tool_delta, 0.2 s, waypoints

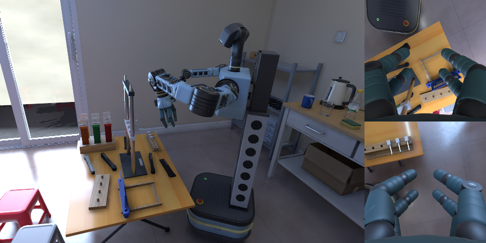R -45 542 1674, -43 90 -6, -15 0 99, 24, tips 19 -20 131, 19 20 131, -19 20 131, -19 -20 131. L -29 432 966, 30 95 -4, -13 0 -99, 46, tips 19 31 131, 19 -31 131, -19 -31 131, -19 31 131. Base. Camera 1303, 3 40 91, 100 -6 0

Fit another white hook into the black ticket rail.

R500500500500500500501t500500499i500500500m500500500r500500500 L500500500500500501501t500500500i500500500m500499500r500500500 B500502622
